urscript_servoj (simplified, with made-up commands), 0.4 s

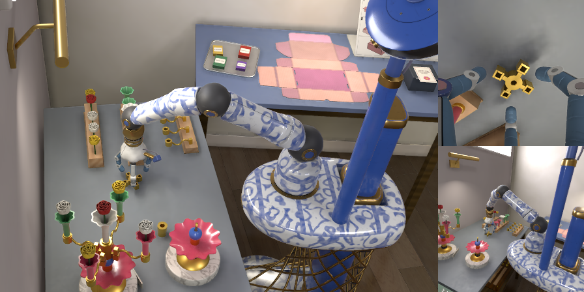R joints -6 56 -29 84 32 49 -65, 587 -115 46, 0 0 -100, 85 53 0, 76, tips 0 -46 146, 40 23 146, -40 23 147. Torso joints 582. Base. Camera 499 1289 1489, -10 -73 -68, -99 5 10
servoj([-0.1130, 0.9723, -0.5127, 1.4598, 0.5597, 0.8619, -1.1383])
rq_move(119)
set_thumb([0.000, -0.046, 0.146])
set_index([0.040, 0.023, 0.146])
set_middle([-0.040, 0.023, 0.147])
set_torso([0.582])
set_base([0.000, 0.000, 0.0000])

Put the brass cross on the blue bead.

servoj([-0.0961, 1.0218, -0.4856, 1.4498, 0.5742, 0.8162, -1.1457])
rq_move(118)
